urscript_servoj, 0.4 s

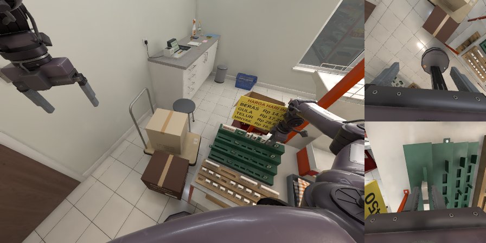R joints 60 70 -81 44 -69 7 15, 403 -654 179, 0 0 -100, -76 65 0, 26. L joints 156 28 -139 95 -81 54 135, 475 227 596, 0 0 -100, 0 -100 0, 110. Torso joints 899. Base. Head -14 48. Camera 133 -22 828, 65 -16 -74, -24 -97 0
servoj([1.0509, 1.2264, -1.4208, 0.7739, -1.2056, 0.1197, 0.2672]) # right
rq_move(195) # right
servoj([2.7238, 0.4829, -2.4335, 1.6496, -1.4067, 0.9351, 2.3644]) # left
rq_move(0) # left
set_torso([0.899])
set_base([0.000, 0.000, 0.0000])
set_head([-0.2389, 0.8362])

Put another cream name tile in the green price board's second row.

servoj([1.0908, 1.4061, -1.3599, 1.0801, -1.3000, 0.0544, 0.3846]) # right
servoj([2.7257, 0.4845, -2.4334, 1.6517, -1.4073, 0.9349, 2.3645]) # left
set_base([0.000, 0.000, 0.0003])
